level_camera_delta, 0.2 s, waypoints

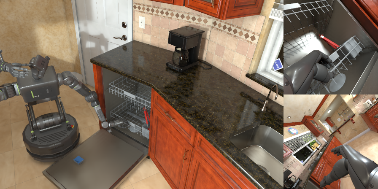R -727 687 1328, 96 10 26, 27 -13 -95, 96, tips 15 -12 123, 21 106 124, 4 106 125, -13 107 122, -28 104 102. L -123 1542 1735, 68 70 21, -67 71 -20, 14, tips 15 -32 124, 21 -61 125, 4 -62 125, -13 -62 121, -26 -64 110. Camera 1667, 1 55 83, 100 -2 0

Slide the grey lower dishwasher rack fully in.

R500500500501500500500 L511497515500501500501t500500500i500499500m500500499r499496501l492492500
